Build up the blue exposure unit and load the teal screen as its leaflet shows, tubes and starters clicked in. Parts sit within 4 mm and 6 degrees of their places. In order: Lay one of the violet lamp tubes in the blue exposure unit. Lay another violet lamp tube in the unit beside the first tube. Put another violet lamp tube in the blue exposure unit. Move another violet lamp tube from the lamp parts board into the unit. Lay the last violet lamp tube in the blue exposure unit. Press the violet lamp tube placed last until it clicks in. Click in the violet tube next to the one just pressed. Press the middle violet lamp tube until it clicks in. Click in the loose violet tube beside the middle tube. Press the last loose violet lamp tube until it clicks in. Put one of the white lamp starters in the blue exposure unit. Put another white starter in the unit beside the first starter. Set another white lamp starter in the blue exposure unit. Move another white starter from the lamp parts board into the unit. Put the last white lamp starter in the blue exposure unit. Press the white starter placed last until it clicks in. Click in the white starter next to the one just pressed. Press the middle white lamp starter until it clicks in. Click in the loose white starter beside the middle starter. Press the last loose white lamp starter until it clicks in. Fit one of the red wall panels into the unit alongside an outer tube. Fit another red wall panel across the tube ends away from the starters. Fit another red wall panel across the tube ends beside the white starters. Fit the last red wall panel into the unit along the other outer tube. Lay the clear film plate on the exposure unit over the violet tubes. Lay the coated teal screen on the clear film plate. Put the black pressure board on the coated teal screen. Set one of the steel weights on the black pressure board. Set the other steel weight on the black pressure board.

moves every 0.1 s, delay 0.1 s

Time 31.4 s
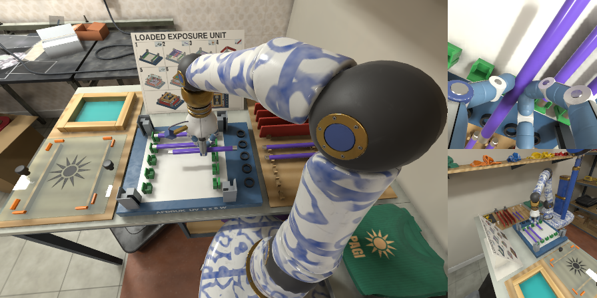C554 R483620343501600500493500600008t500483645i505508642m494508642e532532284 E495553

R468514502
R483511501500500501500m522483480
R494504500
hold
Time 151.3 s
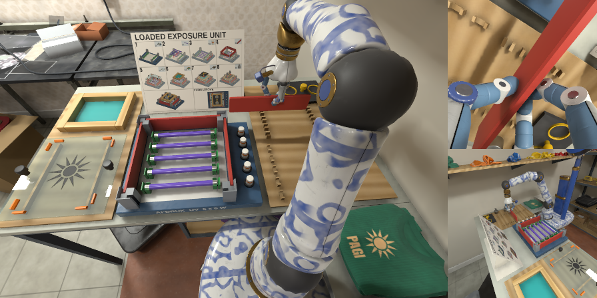C554 R541604377500600501493499600002t500488644i503506642m494506642e541537297 E495553

R464497463
R464497463498500501500
R464496463
R464496463
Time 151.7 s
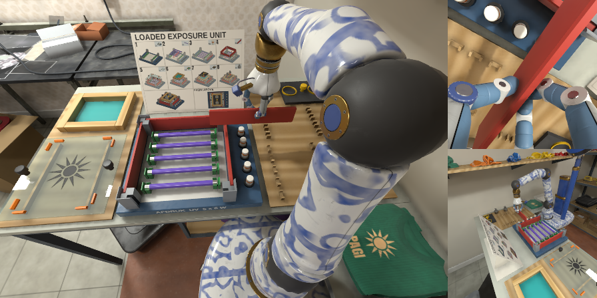C554 R526603361499600501493499600002t500488644i503506642m494506642e535532282 E495553

R464496463
R464496463
R464497463
R464497463
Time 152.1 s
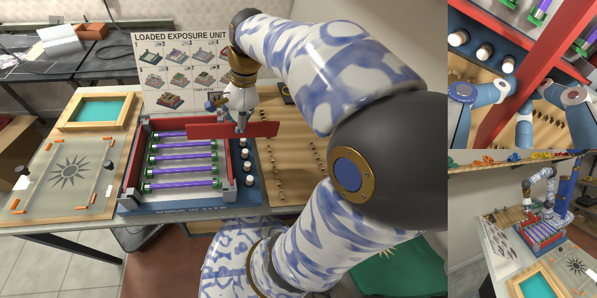C554 R510602345498600501493499600002t500488644i503506642m494506642e532530268 E495553

R464496463
R464496463e495501478
R464496463499501501500
R464497463
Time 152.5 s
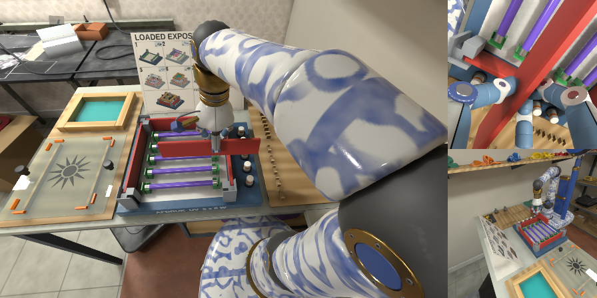C554 R494601329498600501493499600002t500488644i503506642m494506642e530531257 E495553

R464497463
R464498464
R470505470
R478511478498500501500
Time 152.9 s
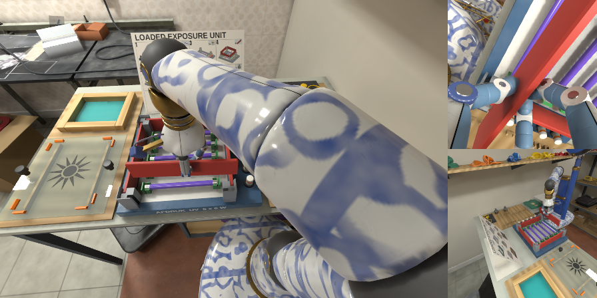C554 R478600313498600501494499600002t500488644i503506642m494506642e529531250 E495553

R488508489
R496502497
R500500500500500501500
hold
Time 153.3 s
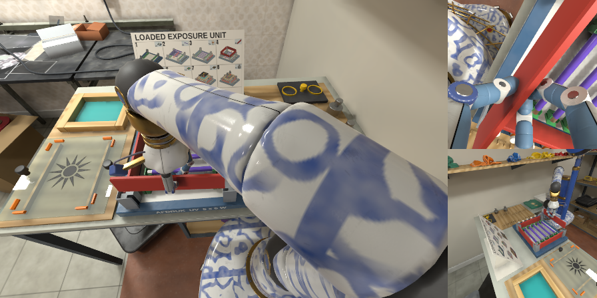C554 R472604307497600500494500600002t500488644i503506642m494506642e529531251 E495553

R501500500501499501500
R504503500504497502500
R508507498506496504500
R507509498505497503500
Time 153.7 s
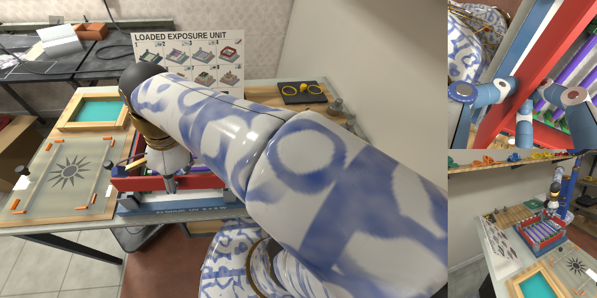C554 R473605307495600502492497600002t500488644i503506642m494506642e530532248 E495553

R503510499502499501500
R500510501
R500509500
R501506500
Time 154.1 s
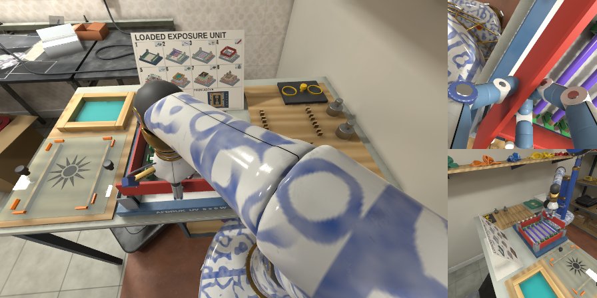C554 R474609307493600506489493599002t500488644i503506642m494506642e531533243 E495553

R502504500
R502505501
R500507501500500499500
R499508500500500498500
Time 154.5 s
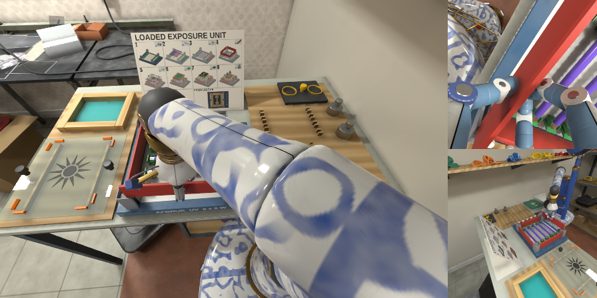C554 R475612307493600506489493599002t500488644i503506642m494506642e530533244 E495553

R499510500500500497500
R499515500
R500518500
R501518500
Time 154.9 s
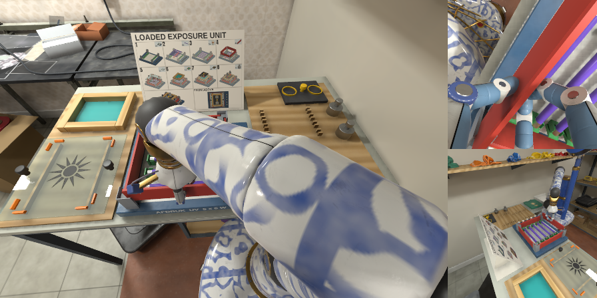C554 R474617307496600506489494599002t500488644i503506642m494506642e530532248 E495553

R500517500
R501513501
R501509501
R500505500
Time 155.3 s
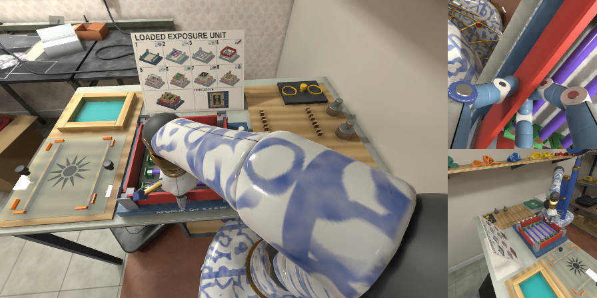C554 R474624307496600506489494599002t500488644i503506642m494506642e529531251 E495553

hold
hold
Rt500530478i470479467m532479467
R500499501t500511494i488491491m513492491
Rt500499500i500500501m500500501
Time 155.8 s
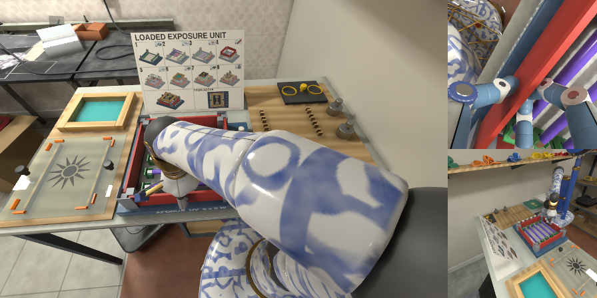C554 R474626307496600506489494599003t500488644i503507642m494506643e529531252 E495553

Rt500499500i501501500m499501500
Rt500499499
Rt500499499i501501499m499501499
R500497500t500495500i506503500m495503500
R500493500t500486501i515506502m487506502
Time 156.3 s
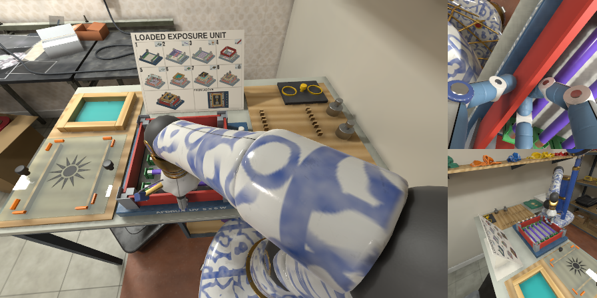C554 R474625308496600506489494599009t500484645i506508643m491508644e529531252 E495553

R499480500t500481502i521508504m482509503
R496469502500497500500t500486501i518507503m483508502
R488472506500491502500t500493501i512505502m489505501
R479480510500486503500
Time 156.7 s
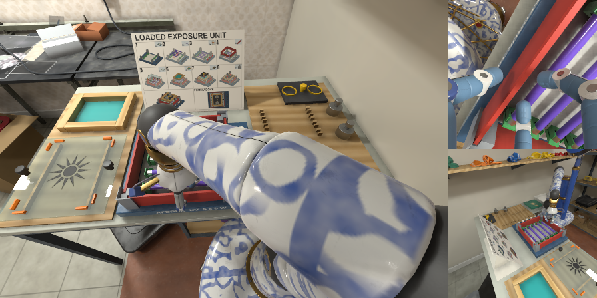C554 R473617308496600506487493599045t500467646i524515646m475515646e530532249 E495553

R475489512500483504500i503501500
R474495512501482505500
R473498512501482505500i501500500
R473499512501482504500
